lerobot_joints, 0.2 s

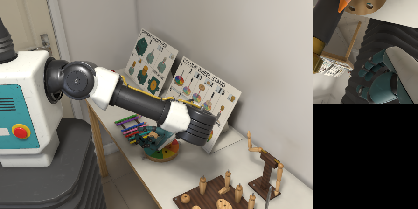R joints -26 66 94 138 -84 79, 230 -298 979, 5 94 33, -20 33 -92, 15, tips 15 32 124, 24 62 125, 6 62 125, -10 40 66, -22 39 59. Torso joints 451. Base. Camera -733 -423 1746, 83 5 -55, 2 -100 -5
{"j1.pos": -25.7, "j2.pos": 65.7, "j3.pos": 93.6, "j4.pos": 137.8, "j5.pos": -84.1, "j6.pos": 79.0, "grip.pos": 16, "thumb_x.pos": 14.8, "thumb_y.pos": 31.7, "thumb_z.pos": 124.2, "index_x.pos": 23.8, "index_y.pos": 61.7, "index_z.pos": 125.2, "middle_x.pos": 6.4, "middle_y.pos": 62.0, "middle_z.pos": 125.4, "ring_x.pos": -9.7, "ring_y.pos": 39.9, "ring_z.pos": 66.1, "little_x.pos": -21.7, "little_y.pos": 38.9, "little_z.pos": 59.3, "t1.pos": 450.6, "forward.pos": 0.0, "left.pos": 0.0, "turn_left.pos": 0.0}

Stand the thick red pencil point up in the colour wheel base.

{"j1.pos": -26.1, "j2.pos": 67.2, "j3.pos": 98.3, "j4.pos": 135.5, "j5.pos": -80.8, "j6.pos": 73.0, "grip.pos": 16, "thumb_x.pos": 15.0, "thumb_y.pos": 32.5, "thumb_z.pos": 124.3, "index_x.pos": 23.7, "index_y.pos": 61.8, "index_z.pos": 125.2, "middle_x.pos": 6.3, "middle_y.pos": 62.0, "middle_z.pos": 125.4, "ring_x.pos": -9.7, "ring_y.pos": 39.9, "ring_z.pos": 66.3, "little_x.pos": -21.3, "little_y.pos": 38.9, "little_z.pos": 58.9, "t1.pos": 450.6, "forward.pos": 0.0, "left.pos": -0.1, "turn_left.pos": 0.0}
